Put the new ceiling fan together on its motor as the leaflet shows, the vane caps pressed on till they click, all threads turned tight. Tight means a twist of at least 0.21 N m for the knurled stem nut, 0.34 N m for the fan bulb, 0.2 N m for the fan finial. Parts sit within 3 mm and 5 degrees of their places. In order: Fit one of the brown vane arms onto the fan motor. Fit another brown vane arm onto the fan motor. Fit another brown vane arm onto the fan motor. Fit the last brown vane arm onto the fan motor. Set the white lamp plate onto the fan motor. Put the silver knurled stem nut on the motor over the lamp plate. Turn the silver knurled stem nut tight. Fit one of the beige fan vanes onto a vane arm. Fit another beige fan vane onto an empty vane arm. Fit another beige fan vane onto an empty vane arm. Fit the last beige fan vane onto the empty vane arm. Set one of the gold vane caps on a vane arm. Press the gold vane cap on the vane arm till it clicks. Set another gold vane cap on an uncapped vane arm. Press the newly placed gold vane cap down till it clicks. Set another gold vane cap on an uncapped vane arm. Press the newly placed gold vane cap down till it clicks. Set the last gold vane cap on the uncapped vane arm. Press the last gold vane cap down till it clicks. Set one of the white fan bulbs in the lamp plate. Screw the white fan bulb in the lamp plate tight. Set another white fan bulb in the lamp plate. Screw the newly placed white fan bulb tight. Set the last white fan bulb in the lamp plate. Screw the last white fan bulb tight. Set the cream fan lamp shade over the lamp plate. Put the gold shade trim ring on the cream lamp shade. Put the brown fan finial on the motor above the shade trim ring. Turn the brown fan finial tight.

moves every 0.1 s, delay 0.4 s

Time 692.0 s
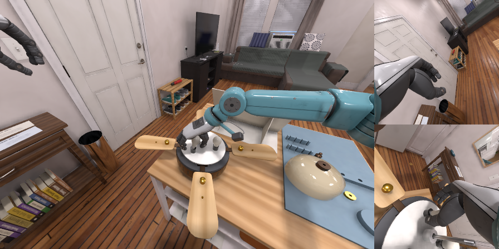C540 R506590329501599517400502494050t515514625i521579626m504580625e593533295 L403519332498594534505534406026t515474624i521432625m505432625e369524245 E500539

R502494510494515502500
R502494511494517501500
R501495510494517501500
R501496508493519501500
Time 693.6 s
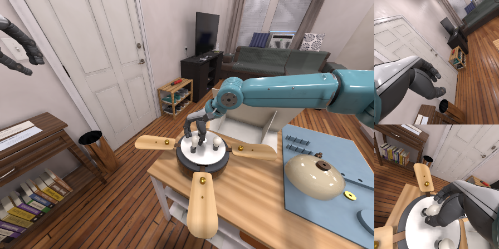C540 R507586336492597476440515579050t515514625i521579626m504580625e589522295 L403519332498594534505534406026t515474624i521432625m505432625e369524245 E500539

hold
hold
R501501499503496501500t500503500i500499500m500499500
R502501498507493501500t500507499i500496499m500498499
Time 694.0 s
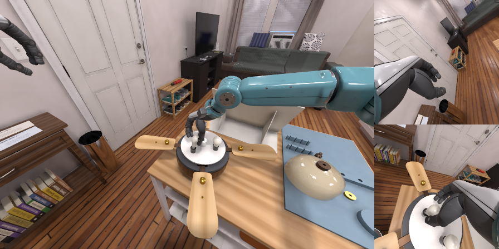C540 R507586336490596473448518584050t515514625i521579626m504580625e588521295 L403519332498594534505534406026t515474624i521432625m505432625e369524245 E500539

R503501498509491500500t500502500i500498500m500498500
R503501498509491500500e507497496
R502502498509491501500
R502502498509492501500
Rt500499500
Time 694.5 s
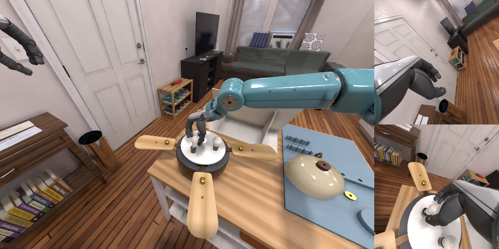C540 R507587335491598481441511580044t515519624i521577625m504578625e590522294 L403519332498594534505534406026t515474624i521432625m505432625e369524245 E500539

R500500500502499500500
hold
hold
hold
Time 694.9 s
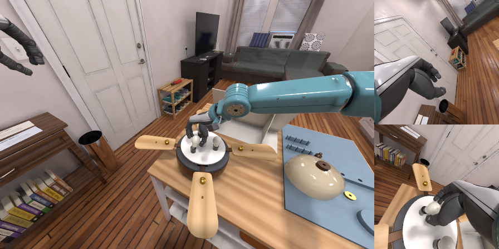C540 R508587335492599491433501574046t515517625i521577626m504578625e593522293 L403519332498594534505534406026t515474624i521432625m505432625e369524245 E500539

Rt500503500i500497500m500497500
Rt500505500i500495500m500495500
Ri500495500m500495500
Rt500505500i500494500m500495500
Rt500505500i500494500m500495500
Ri500494500m500495500
